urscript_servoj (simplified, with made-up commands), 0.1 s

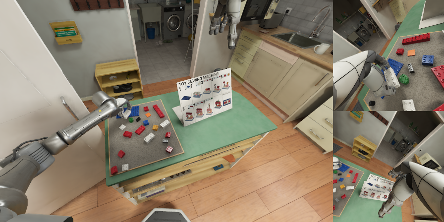R joints 89 59 -39 100 -103 100 -133, 585 -144 590, 0 0 -100, 99 16 0, 104, tips 9 -10 133, 25 112 135, 6 113 135, -11 113 131. L joints 31 44 -39 90 39 -53 23, 702 300 77, -1 -1 -100, -96 29 0, 57, tips 13 -15 134, 25 -88 135, 7 -88 135, -11 -47 60. Torso joints 889. Base. Camera 136 4 736, 67 3 -74, 4 -100 0
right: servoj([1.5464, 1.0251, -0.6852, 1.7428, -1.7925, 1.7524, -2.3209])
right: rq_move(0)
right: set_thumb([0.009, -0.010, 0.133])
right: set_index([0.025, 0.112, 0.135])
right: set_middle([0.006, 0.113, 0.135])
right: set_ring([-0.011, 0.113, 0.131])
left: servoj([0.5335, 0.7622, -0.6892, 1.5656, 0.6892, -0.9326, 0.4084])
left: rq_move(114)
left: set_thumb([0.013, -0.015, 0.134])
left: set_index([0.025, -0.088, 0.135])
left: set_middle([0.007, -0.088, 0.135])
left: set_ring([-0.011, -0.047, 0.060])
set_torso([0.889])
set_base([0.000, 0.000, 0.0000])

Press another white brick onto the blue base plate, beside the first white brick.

right: set_middle([0.007, 0.113, 0.135])
left: servoj([0.5594, 0.6500, -0.6464, 1.4256, 0.4757, -0.9943, 0.6413])
left: rq_move(150)
left: set_thumb([0.016, -0.054, 0.124])
left: set_index([0.024, -0.066, 0.132])
left: set_middle([0.006, -0.069, 0.130])
set_base([0.000, 0.000, 0.0002])
